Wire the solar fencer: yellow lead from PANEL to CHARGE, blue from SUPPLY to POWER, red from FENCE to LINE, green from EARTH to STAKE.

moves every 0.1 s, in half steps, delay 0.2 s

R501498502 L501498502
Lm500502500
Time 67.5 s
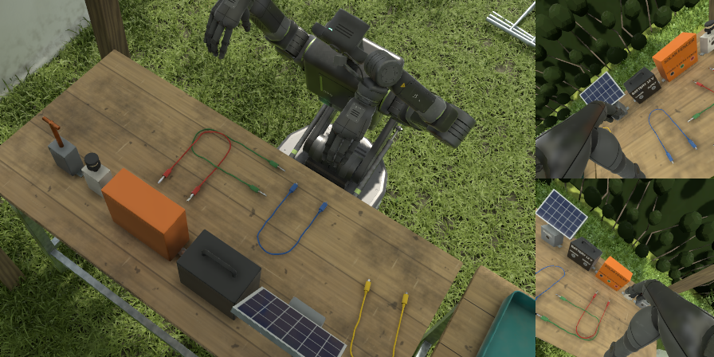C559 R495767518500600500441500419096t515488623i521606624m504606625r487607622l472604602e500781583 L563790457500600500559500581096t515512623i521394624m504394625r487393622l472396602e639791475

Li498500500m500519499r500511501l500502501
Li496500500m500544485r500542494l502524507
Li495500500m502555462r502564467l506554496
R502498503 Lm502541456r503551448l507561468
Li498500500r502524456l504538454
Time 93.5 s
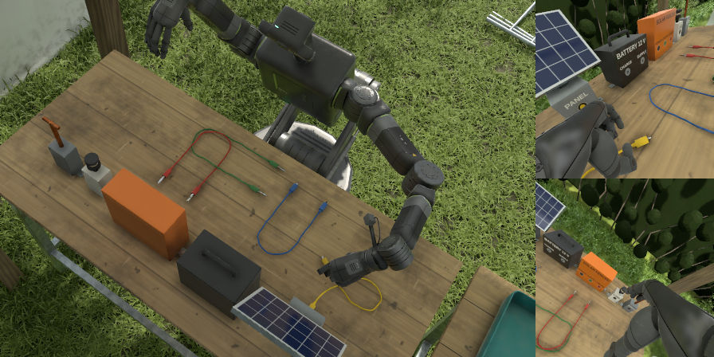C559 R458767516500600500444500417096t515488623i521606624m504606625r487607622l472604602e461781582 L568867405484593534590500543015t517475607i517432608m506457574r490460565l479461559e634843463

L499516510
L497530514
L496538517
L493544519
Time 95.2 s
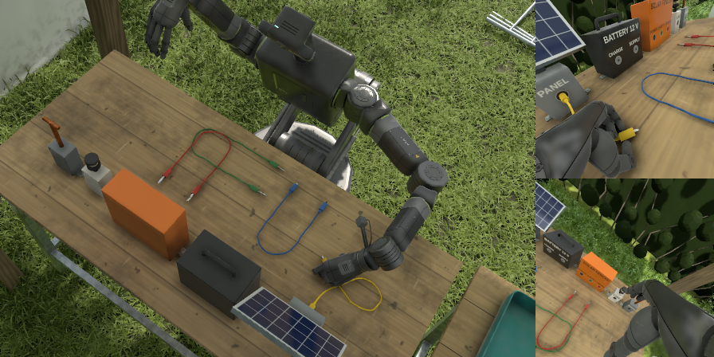C559 R458767516500600500444500417096t515488623i521606624m504606625r487607622l472604602e461781582 L566880410484593534590500543009t517470607i518436608m506457574r490460565l479461559e639849466

Lt500498500i500505500
Lt501497500i501505500
Lt501497498i501505497
L499496503t502486492i503514491m500500498r500499498l500500498
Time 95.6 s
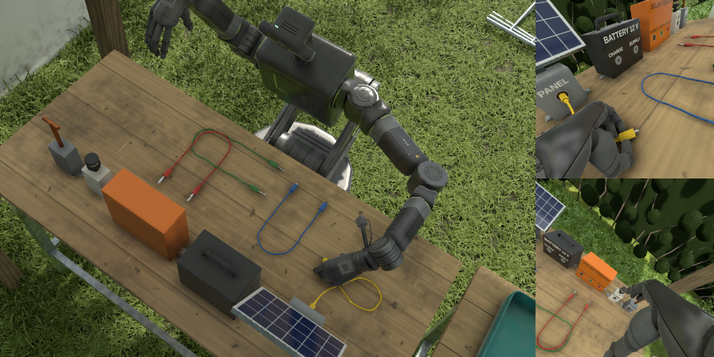C559 R458767516500600500444500417096t515488623i521606624m504606625r487607622l472604602e461781582 L566880410484593534590500543005t517468607i518441608m506457574r490460565l479461559e639849466

L499486503t503477486i505521484m500500497r500500497
L499470503t503475484i505523483m500500497l501500497
L497448502500494500500m500500497r500500497
L490434504501488497500m500500497r500500497l501499498e493476497
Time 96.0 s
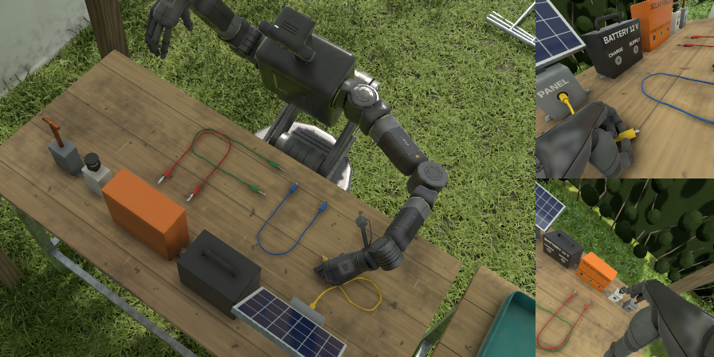C559 R458767516500600500444500417096t515488623i521606624m504606625r487607622l472604602e461781582 L566880410484593534590500543002t518466606i519443607m506457572r490459564l478461558e639848466

L476434508501470497500m500500497l501499498e504474502
L461444510502454496500m500500497r499500497l500500498
L455464511502442496500m500500497l500500498
L454476512502440496500
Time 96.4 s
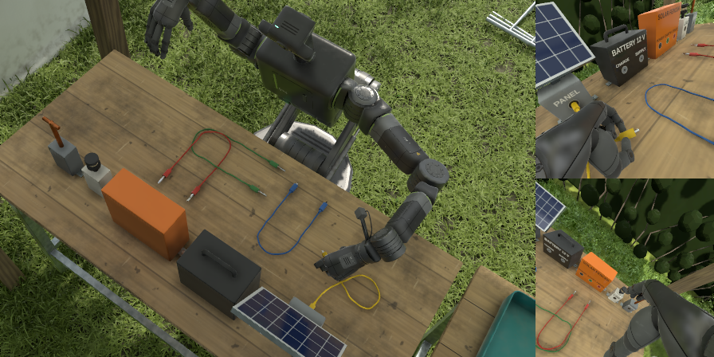C559 R458767516500600500444500417096t515488623i521606624m504606625r487607622l472604602e461781582 L564869411482593533585499552001t518466606i519443608m506457568r491460561l479460555e639844466

L455484514503440498500m500500497r500499498l500499498
L454488512503440498500
L454490512505440497500
L452490513506440499500m500499499r500499499l500499499e469480484
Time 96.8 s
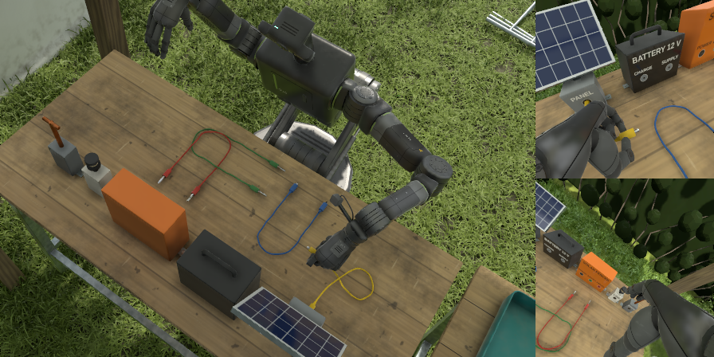C559 R458767517500600500444500417096t515488623i521606624m504606625r487607622l472604602e461781582 L554863412472593525557495582001t518465606i519443608m506457565r490460558l479460553e640842467

L454492512504440500500e463476483
L454494512504440500500e451474478
L455498514504440500500m500499500r500499499l500500499
L454500512504440500500
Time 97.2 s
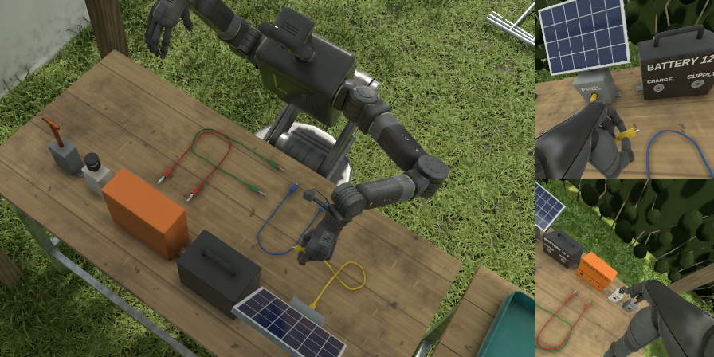C559 R458767516500600500444500417096t515488623i521606624m504606625r487607622l472604602e461781582 L543862414464592513514492599001t518465606i519443608m506456563r490458557l478458552e633837463

L454504512504440500500
L454506512506440501500
L455512511506440501500e417482480
L455516511504440502500e411480485
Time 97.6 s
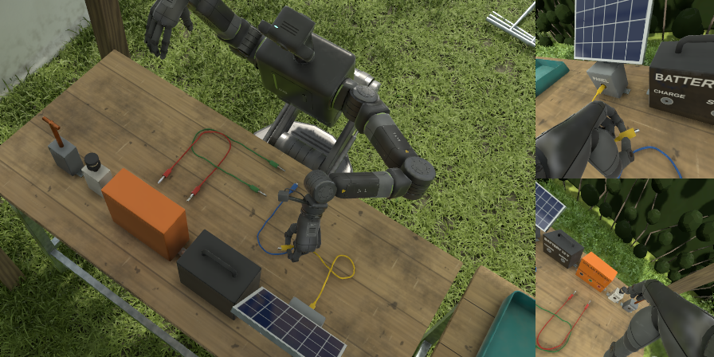C559 R458767516500600500444500417096t515488623i521606624m504606625r487607622l472604602e461781582 L535863415461592502478489597002t518465606i519443608m506455563r490458556l478458551e623834459

L457518510504440502500
L457516506504442502500
L456516494504450502500
L457512484501460502500
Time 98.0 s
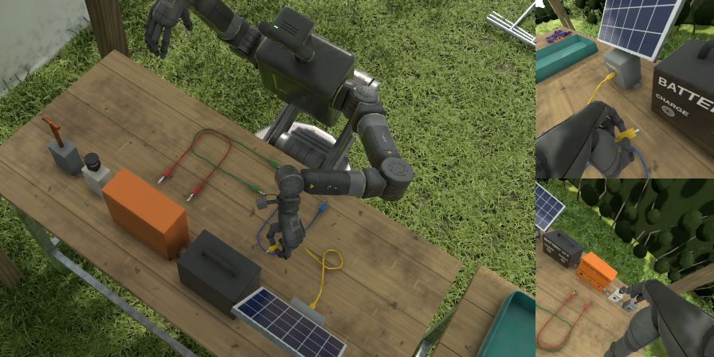C559 R458767517500600500444500417096t515488623i521606624m504606625r487607622l472604602e461781582 L525866417462592487437484576002t518465606i519443608m506455563r490458556l478458551e601831456

L467506481501474502500
L478500480500486500500
L488498484498494501500
L494496490
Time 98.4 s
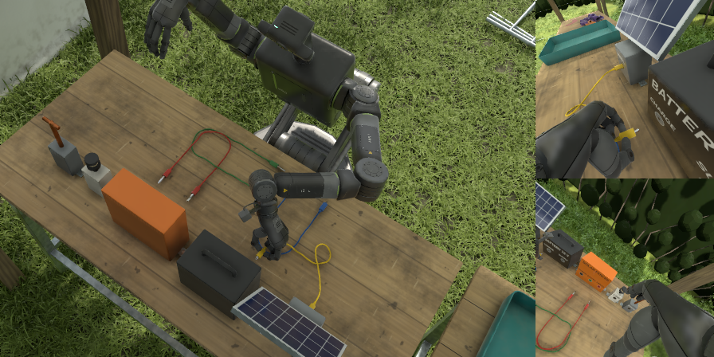C559 R458767516500600500444500417096t515488623i521606624m504606625r487607622l472604602e461781582 L517869414465592480421483558002t518465606i519443608m506455563r490458556l478458551e590831456

L498498497
L499498498
hold
hold
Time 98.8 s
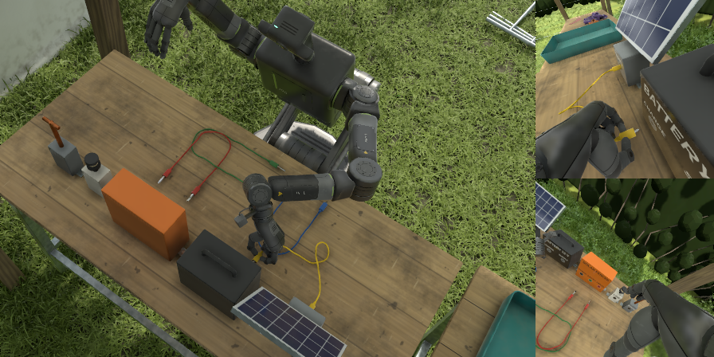C559 R458767517500600500444500417096t515488623i521606624m504606625r487607622l472604602e461781582 L516869411466591478419483556002t518465606i519443608m506455563r490458556l478458551e587831456

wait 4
L504496502
hold
hold
L501498502
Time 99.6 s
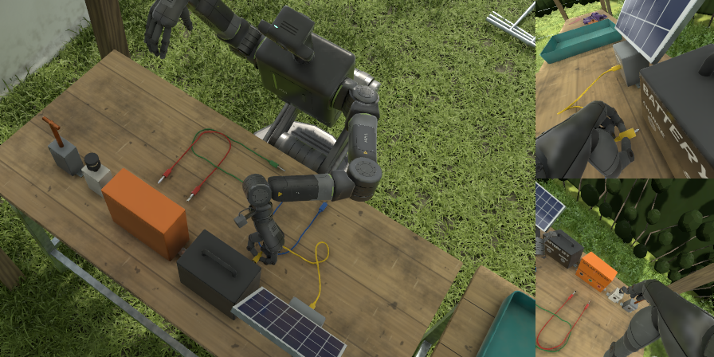C559 R458767517500600500444500417096t515488623i521606624m504606625r487607622l472604602e461781582 L516869411466591478419483556002t518465606i519443608m506455563r490458556l478458551e587832456

hold
L499498498
L495496491
L490496487
L489496486
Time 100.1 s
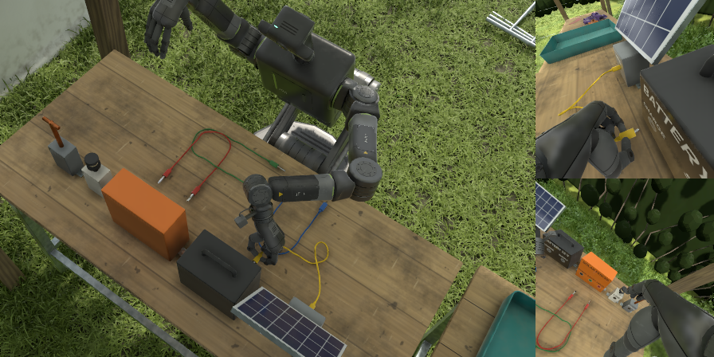C559 R458767517500600500444500417096t515488623i521606624m504606625r487607622l472604602e461781582 L516869410466591478419483556002t518465606i519443608m506455563r490458556l478458551e587832456

L492496486498502501500
L494494490
L495496491
L495496491
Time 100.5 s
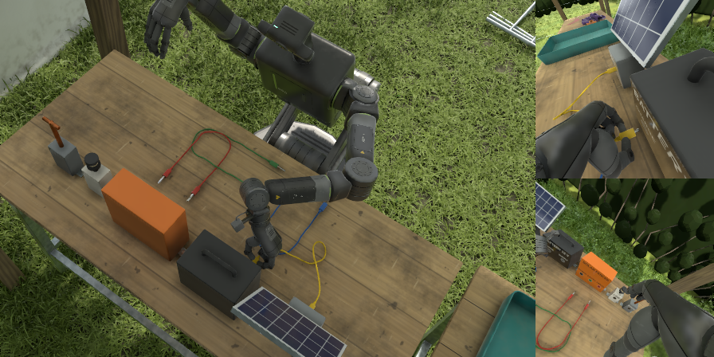C559 R458767517500600500444500417096t515488623i521606624m504606625r487607622l472604602e461781582 L513869407465591479420483557002t518465606i519443608m506455563r490458556l478458551e584832456

L495498491
L493498493
L491498494
L490496492e482494504
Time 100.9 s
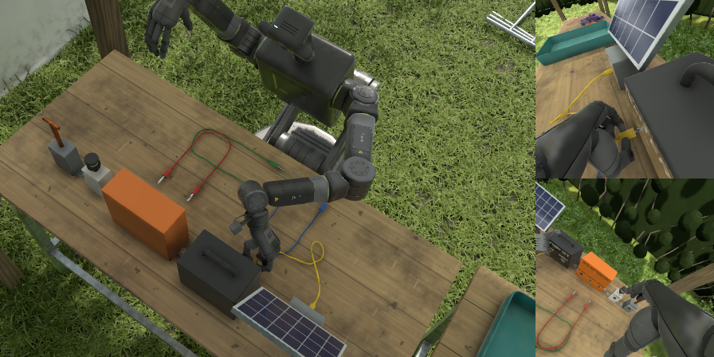C559 R458767517500600500444500417096t515488623i521606624m504606625r487607622l472604602e461781582 L512869405465591478420483557002t518465606i519443608m506455563r490458556l478458551e582832457

L488498491
L486496490
L485496488
L483496487
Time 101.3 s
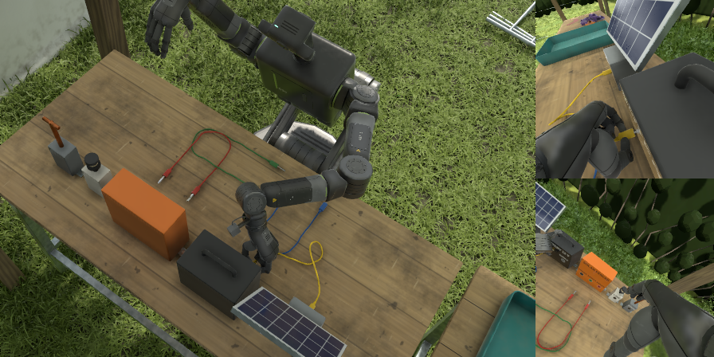C559 R458767517500600500444500417096t515488623i521606624m504606625r487607622l472604602e461781582 L511869404465591478419483557001t516465606i518442609m506455563r490458556l478458551e580831457

L483498487
L486498492
hold
hold
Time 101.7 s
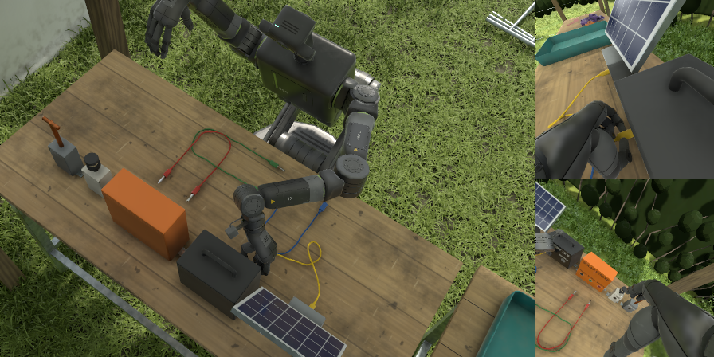C559 R458767517500600500444500417096t515488623i521606624m504606625r487607622l472604602e461781582 L510869403466591478419483556001t515464605i518442609m506455563r490458556l478458551e578831458

hold
L493498497
L500498500
L504498502
L506498506
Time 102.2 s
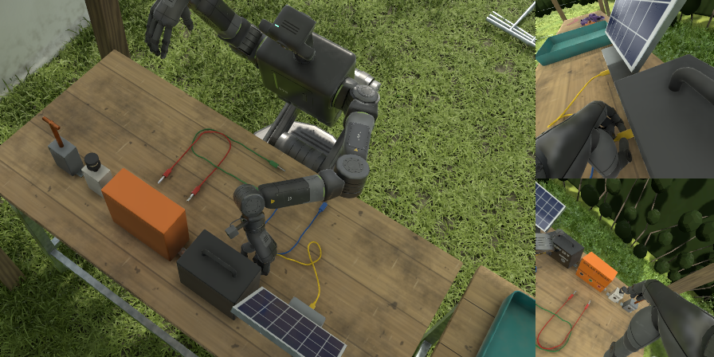C559 R458767517500600500444500417096t515488623i521606624m504606625r487607622l472604602e461781582 L510869403465591478419483557001t515464605i518442609m506455563r490458556l478458551e578831457

hold
Lt503482489i504519487
Lt501493497i501507497
L501496502t499500500i500500501
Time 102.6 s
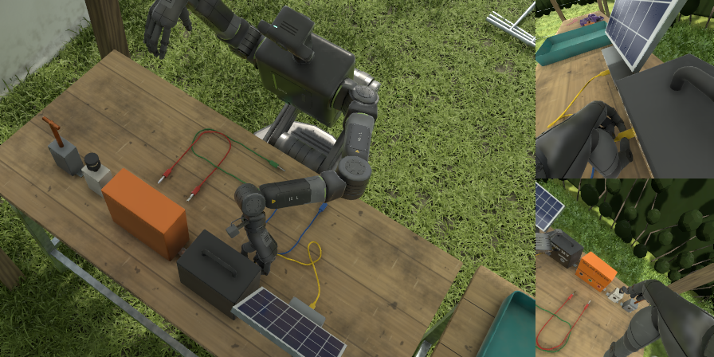C559 R457767516500600500444500417096t515488623i521606624m504606625r487607622l472604602e461781582 L510869403465591478420483557001t516465606i519442609m506455563r490458556l478458551e579831457

Lt500501500i500499500
Lt500502499i500498499
L501500502t500502499i500498499
Lt500506501i499494499m500500502r500501502l500501501
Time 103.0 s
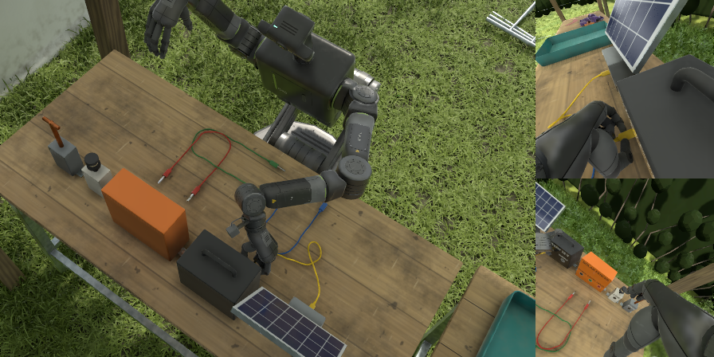C559 R458767517500600500444500417096t515488623i521606624m504606625r487607622l472604602e461781582 L511868403465591478420483557004t516466607i518441609m506455563r490458556l478458551e580831457

Lt500510500i499490499m500501505r500503503
Lt501507500i499493499m500502507r500501506l501502505
Lt501502500m500501507r500501504l501501504
L502492503m500500506
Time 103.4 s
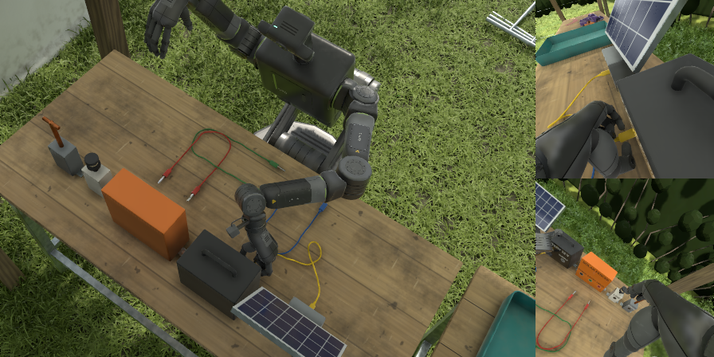C559 R458767517500600500444500417096t515488623i521606624m504606625r487607622l472604602e461781582 L511869403465591478420483557015t516474606i517433608m506456566r490460558l478459552e580831457

L510482508r500499504l501501504
L518466517500502500500i500501500r500499504l501501504
L529450524500504500500m500500501
L533446531500518500500r500500502
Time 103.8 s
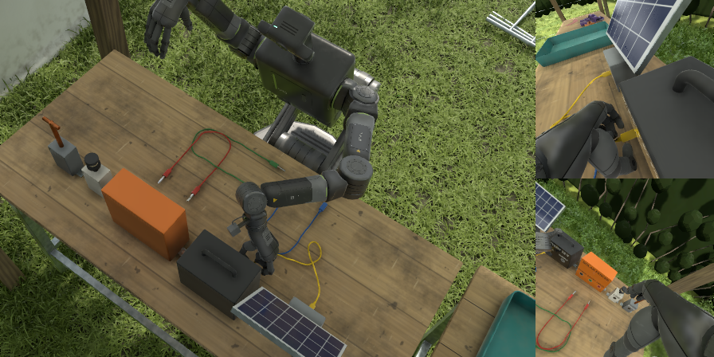C559 R458767517500600500444500417096t515488623i521606624m504606625r487607622l472604602e461781582 L512867404465591478420483557016t517475607i517431607m506456573r490459563l479461557e580831457

L536450536499538498500r500501501l500500501e572480498
L534462536499554498500e582484499
L532472532498558497500
L525482529499560498500
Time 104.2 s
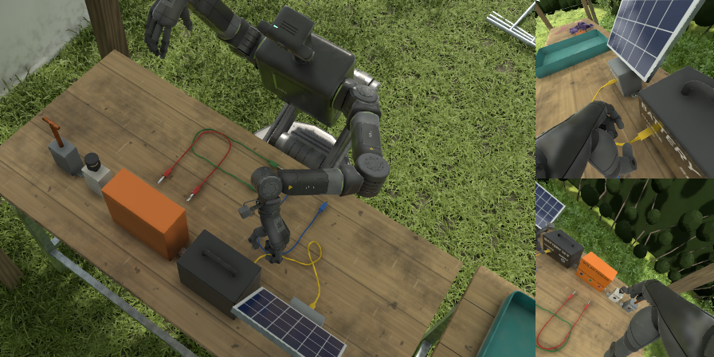C559 R458767517500600500444500417096t515488623i521606624m504606625r487607622l472604602e461781582 L518857410462591484431484571015t517474607i517432607m506456574r490460566l479461560e591827457

R501498502 L521482527497560499500
L522484529497560499500
L522484529497560499500
L522486529497560499500e557514509
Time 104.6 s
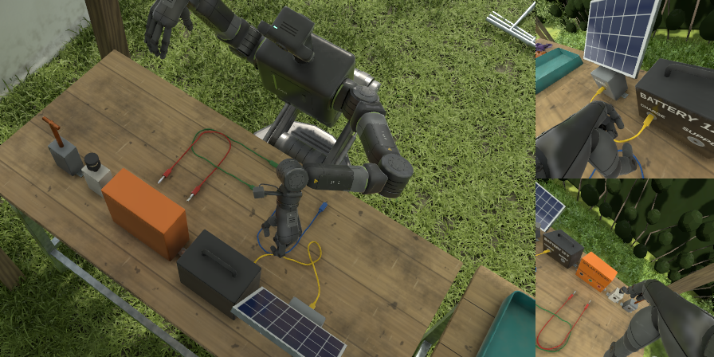C559 R458767517500600500444500417096t515488623i521606624m504606625r487607622l472604602e461781582 L523853416460592499466486593015t517474607i517432607m506456574r490460566l479461560e607827457

L521488527497560499500e554512511
L521490527496558500500
L521492527497560502500
L522492524498560501500
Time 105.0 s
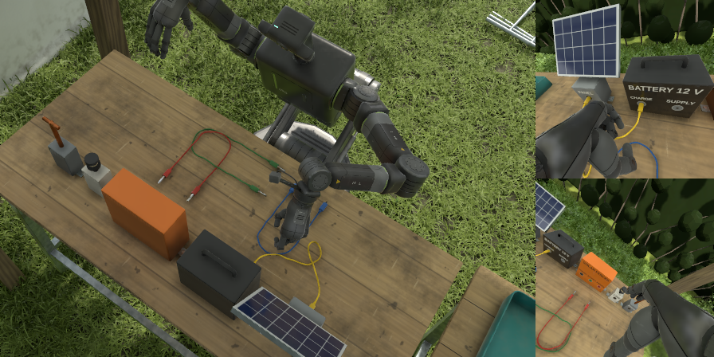C559 R458767517500600500444500417096t515488623i521606624m504606625r487607622l472604602e461781582 L527851422463592513507488599015t517474607i517432607m506456574r490460566l479461560e619830459

L524494523498560501500
L525496525497560502500
L525496525497560502500
L526498524497560502500
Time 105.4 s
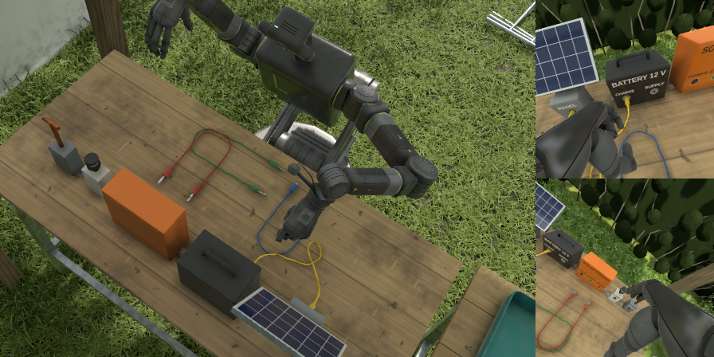C559 R458767516500600500444500417096t515488623i521606624m504606625r487607622l472604602e461781582 L532850428471592526547490588015t517474607i517432607m506456574r490460566l479461560e626834461

L526502524497560502500e508510502
L526504524497560502500
L526504524498560504500
L528506523499560503500
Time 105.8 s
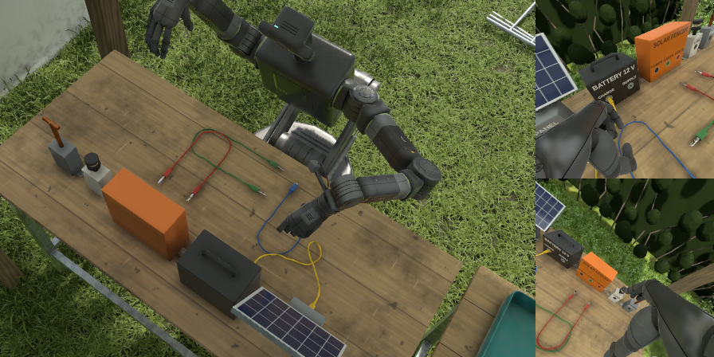C559 R458767516500600500444500417096t515488623i521606624m504606625r487607622l472604602e461781582 L538851432482592534579493561015t517474607i517432607m506456574r490460566l479461560e630838462

L527508521499560503500
L528508523499560503500
L529512524499560503500
L530514526499560503500e484506493
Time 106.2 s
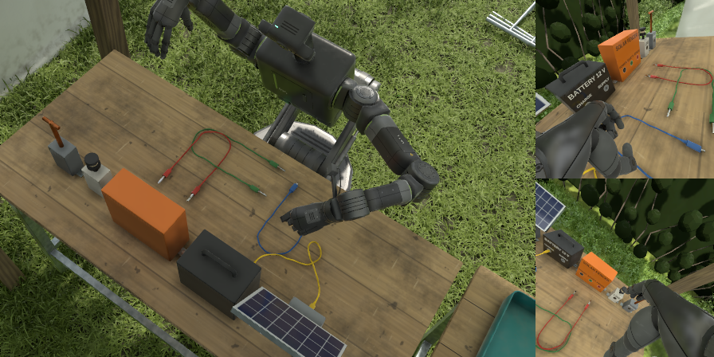C559 R458767516500600500444500417096t515488623i521606624m504606625r487607622l472604602e461781582 L544852436495592538597495524015t517474607i517432607m506456574r490460566l479461560e629840461

L531518528499560503500e484506493
L536522532499560503500e490508495
L538528535500560504500
L539534537501554502500
